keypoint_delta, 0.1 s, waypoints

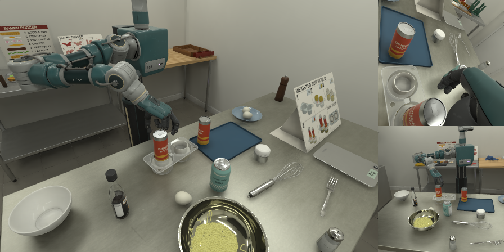R -88 385 558, 0 100 0, 100 0 -1, 69, tips 15 5 124, 24 88 126, 6 89 126, -10 39 65, -22 39 59. Base. Camera 568, 2 55 84, 100 -3 0

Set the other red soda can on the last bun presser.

R561487556496501500505501498t500500500i500500500m500500500r500501501l501500501 B500500500
